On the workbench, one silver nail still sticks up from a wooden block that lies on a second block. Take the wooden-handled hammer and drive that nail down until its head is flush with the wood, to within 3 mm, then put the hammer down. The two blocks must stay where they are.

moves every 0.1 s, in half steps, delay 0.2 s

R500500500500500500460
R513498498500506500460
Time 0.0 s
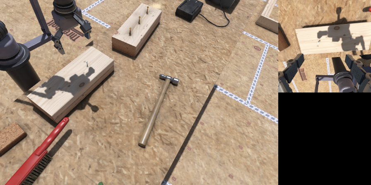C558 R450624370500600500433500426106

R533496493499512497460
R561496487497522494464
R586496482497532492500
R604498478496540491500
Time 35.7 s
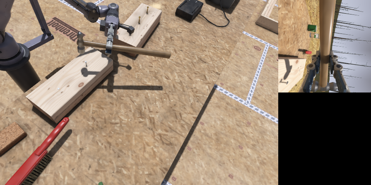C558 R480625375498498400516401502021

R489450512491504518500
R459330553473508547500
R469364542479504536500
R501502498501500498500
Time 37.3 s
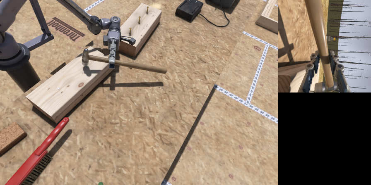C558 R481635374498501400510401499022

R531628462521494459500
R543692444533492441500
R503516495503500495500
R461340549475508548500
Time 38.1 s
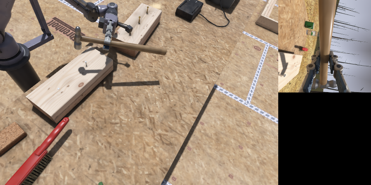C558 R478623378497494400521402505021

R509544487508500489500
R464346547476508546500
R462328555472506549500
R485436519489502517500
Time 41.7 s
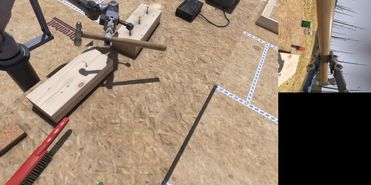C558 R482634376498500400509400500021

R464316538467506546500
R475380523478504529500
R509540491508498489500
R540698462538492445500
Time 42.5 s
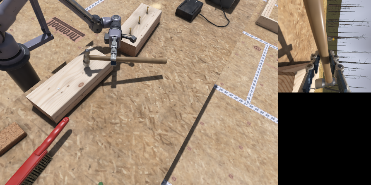C558 R485644375500504400502400496023

R505522496504500493500
R536684465537494447500
R533668468531494453500
R489448508489502517500
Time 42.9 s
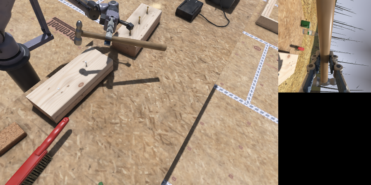C558 R482632377498498400511401502021

R461322536470508545500
R471358530475506534500
R503502499502502496500
R535666468532494451500
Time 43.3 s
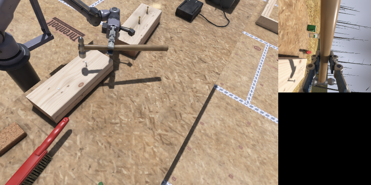C558 R480624379498491400520402508021

R540690462540492442500
R513516489513496484500
R491380513493500514500
R489400512493502512500
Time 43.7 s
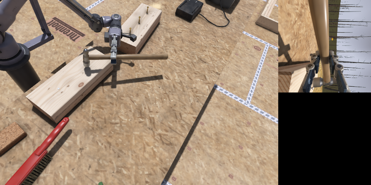C558 R486647374501508400495400492023

R497464505
R500494500499500502500
R500498500
hold
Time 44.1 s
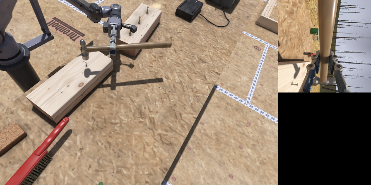C558 R484631376500504400502400496021

R492482507491502509500
R470444527473506529500
R470476527476506524500
R507626495517498477500
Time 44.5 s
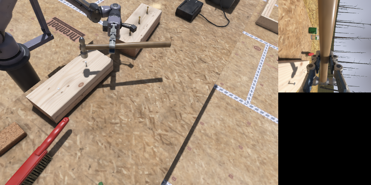C558 R482626378499495400512401505021

R532684474535494455500
R500500500499502502500
R461332527471510543500
R465344524472506537500
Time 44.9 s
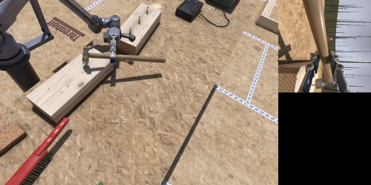C558 R483641378499499400505400501021

R494468503495502506500
R530640477528494463500
R542704468542492445500
R505524496505500496500
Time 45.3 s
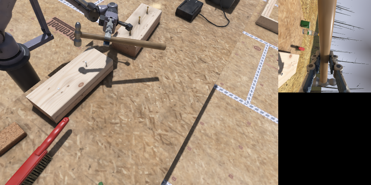C558 R481635378499497400508400503021

R464338526469508542500
R464334526468506540500
R487450507492502511500
R525620479526496468500
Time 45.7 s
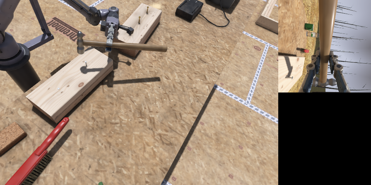C558 R479625380498489401517402510021

R543710466543492444500
R510544494508500489500
R465346524471508541500
R463328528469506542500
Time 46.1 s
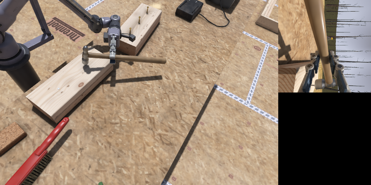C558 R483643377499501400502400499022

R485436510487504516500
R522606484521496473500
R543716466544492442500
R514570487514498482500
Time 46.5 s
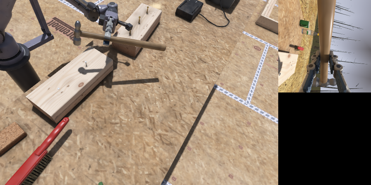C558 R481632379498495400510401504021

R470356523472506540500
R462322530468506544500
R482420513485504519500
R518588487517498477500
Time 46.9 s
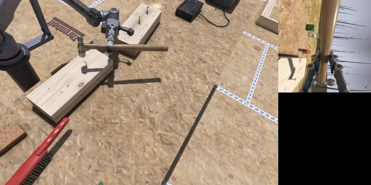C558 R480627379498490400516402509021

R543718466544492442500
R517590484517496475500
R471368521475506534500
R461316531465508545500
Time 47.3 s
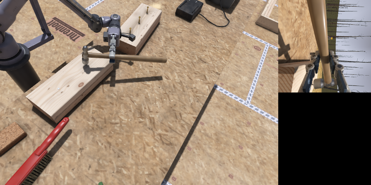C558 R484645376500503400500400497025

R479406514481504524500
R515574488513496480500
R544716467544492442500
R524612481523496469500
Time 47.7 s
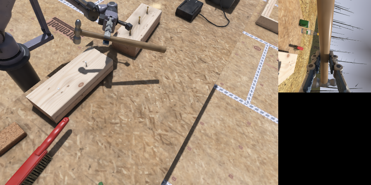C558 R480630379498493400513401506021

R476386517476506533500
R459316531463508548500
R475390518478506529500
R512554490510498485500
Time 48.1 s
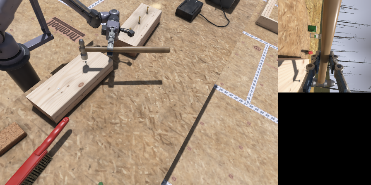C558 R480629379498492400513401508021

R544710467543492444500
R527634478528494465500
R478404516481504528500
R459316531463508548500
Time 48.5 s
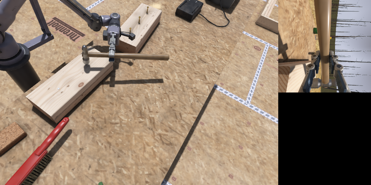C558 R484646376500504400498400496026

R475382518475506530500
R508538493507498490500
R539698469541492447500
R531650476
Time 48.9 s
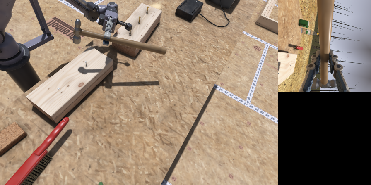C558 R480627379498492400515401508021

R485422512483504520500
R459316531466508543500
R471368521474506532500
R505522496504500493500
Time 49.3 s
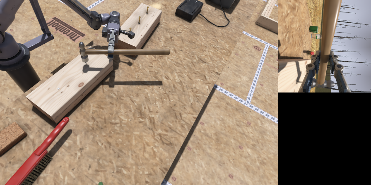C558 R480627379498490400516402509021

R538684470538492450500
R541680469541492447500
R510490494510496489500
R485378510493500510500
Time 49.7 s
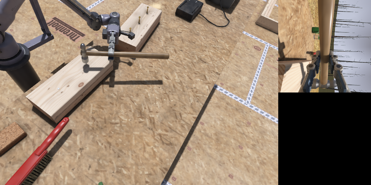C558 R485648375500505400498400495027

R486408509492500507500
hold
R500494500
hold
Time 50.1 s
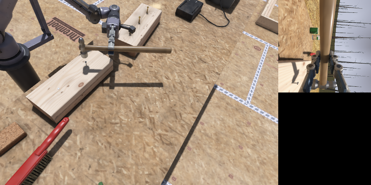C558 R483632376500502400502400498021

hold
R473412531480510539500
R451346555466518568500
R473426529482510538500
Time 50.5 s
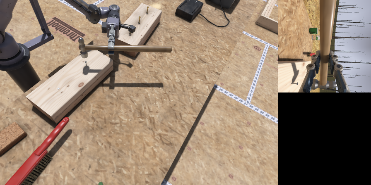C558 R481624379498495400513401504021

R514556482503498490500
R541684440525492448500
R543740423541490431500
R510572476515498481500
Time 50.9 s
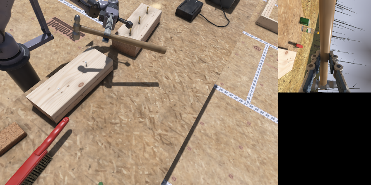C558 R480624379496492400519402507021

R473354547481506544500
R460270567467508564500
R463300544469510558500
R486434513488504519500
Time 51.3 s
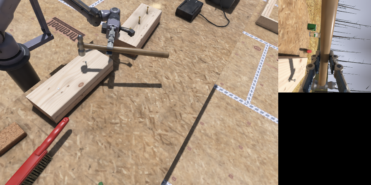C558 R479620380496490401524403508021

R514582487510496476500
R537700452531490442500
R545754427542490425500
R516596470517498473500
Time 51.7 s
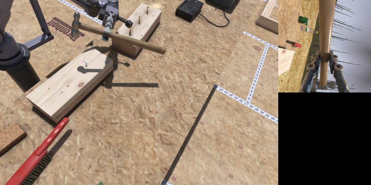C558 R481630377497496400513401504021

R475368543482506543500
R458270568467510566500
R461290548470512561500
R485422515488506523500
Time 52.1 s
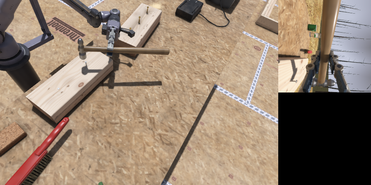C558 R480627378497493400518402506021

R512568490508496480500
R534690457528490442500
R545758427543490423500
R520616463521496468500
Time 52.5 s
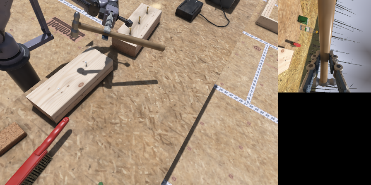C558 R481629378497495400514401504021

R479386536485506537500
R460272567467510566500
R461282549468512565500
R482404518484504530500
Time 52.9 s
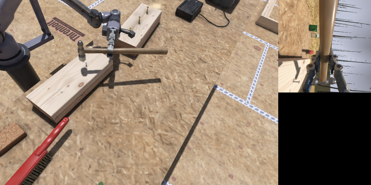C558 R479622379495492400522403507021

R510552494506496485500
R532680460525492448500
R545760427542490425500
R522636457522496462500
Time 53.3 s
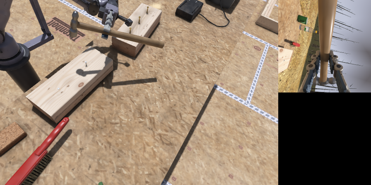C558 R480628378496495400515401505021

R483402532485504533500
R463276566470508566500
R459276553466512568500
R480390521479506532500
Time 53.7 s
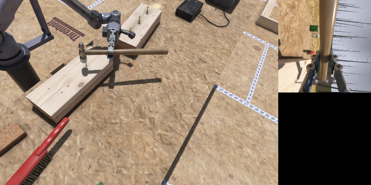C558 R480623379496493400521402506021

R506538497502496488500
R531668462523492451500
R544752428541490427500
R525656452528496456500
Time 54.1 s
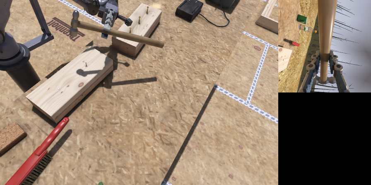C558 R480627379496494400517402506021

R487424525489504526500
R462286564469508563500
R458270555466510568500
R479378523478506538500
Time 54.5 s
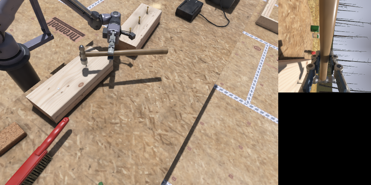C558 R481631377496497400513401503021

R505526498499498493500
R528656467521492452500
R545748431541490427500
R529676445530494451500
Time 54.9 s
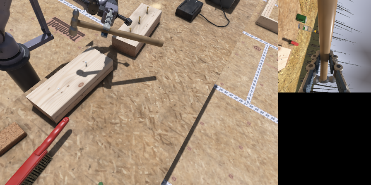C558 R480625379496493400518402507021

R489448517492504519500
R463296562472510562500
R459268557466512568500
R474362527476506542500
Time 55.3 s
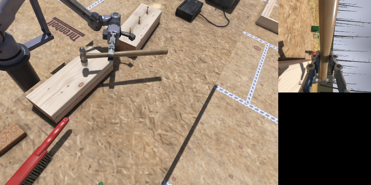C558 R481632377496497400512401502021

R501508503497498496500
R527642471518492457500
R543740435537490429500
R537704434538492436500
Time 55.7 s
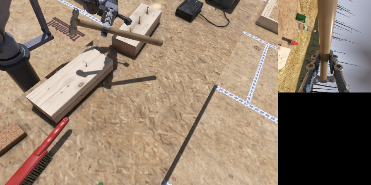C558 R480624379496492400520402507021

R511512483513498484500
R491382522497502519500
R490398524494500515500
hold
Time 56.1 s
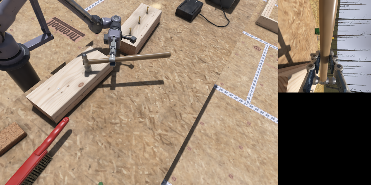C558 R483636374499503400501400497021

R500492500
R500496500499500502500
hold
hold
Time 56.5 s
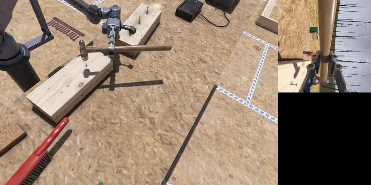C558 R483631375499503400503400497021

R479458527482504522500
R465446545471506534500
R495574509503500495500
R534702461535496451500
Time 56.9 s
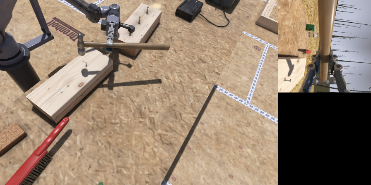C558 R479625380497492400516402508021

R514570482511500483500
R469360533475506539500
R463326541469506542500
hold
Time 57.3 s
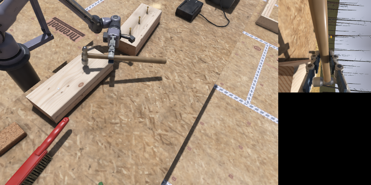C558 R480633379497494400512401505022

R519590476517496475500
R544718451543492439500
R518592478517498475500
R471370530476506537500
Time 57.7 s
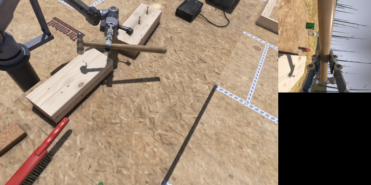C558 R483645376498503400499400497024

R462322543467506546500
R478408520483504525500
R516572482515498481500
R544714451542492441500
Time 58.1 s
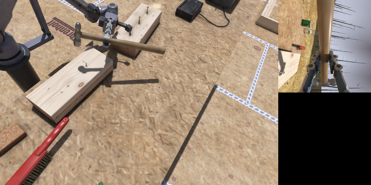C558 R477623381496488401521403511021

R522612475521496468500
R474386527479504532500
R462318543466506548500
R476394524479506527500
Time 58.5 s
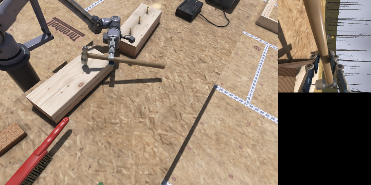C558 R481635378497497400509400503023

R512558486510500485500
R543708453540492444500
R526632468524496463500
R479404523482504526500
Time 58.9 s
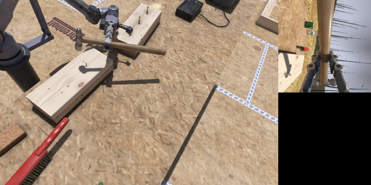C558 R480636378497498400509400502021

R461318545466506548500
R473382526476504533500
R508538489507500490500
R541696456540494446500
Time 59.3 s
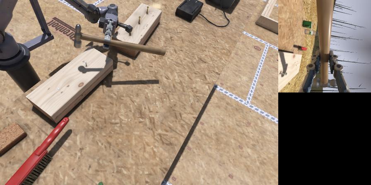C558 R477623381496488401521403511021

R529648466529496459500
R484424517484502521500
R460320542470506545500
R471372530477506531500
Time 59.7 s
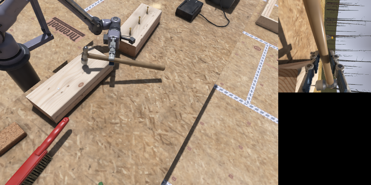C558 R481638377497497400508400503023

R504520493504500493500
R538682457536494449500
R533664463533496454500
R489448512490502515500
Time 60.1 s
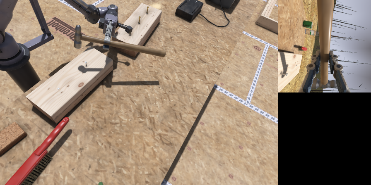C558 R481641376498501400504400499021

R460324542471506543500
R469360533474504532500
R501504498500500496500
R534666461533494454500
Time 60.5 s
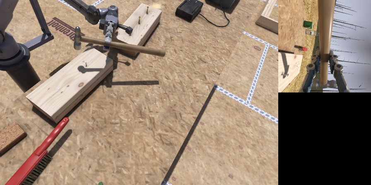C558 R478623380496488401521403511021

R535676460535496451500
R495472506495502506500
R463328541469506542500
R468352535472504535500
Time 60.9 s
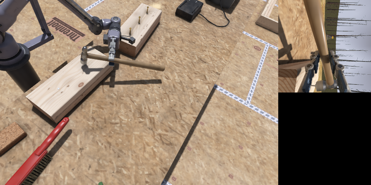C558 R482641376497499400506400500022

R496484503496500503500
R529648466529496459500
R538690457539494448500
R500498500499500502500
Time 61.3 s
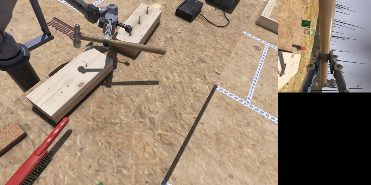C558 R481638377497498400506400502021

R462332539471506543500
R465344536473506538500
R492464507494502508500
R527632469525496461500
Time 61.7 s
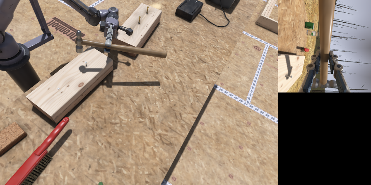C558 R478624380496489401521403510021

R543706453541492440500
R520554479517496475500
R492394511497500510500
R486388518491500513500
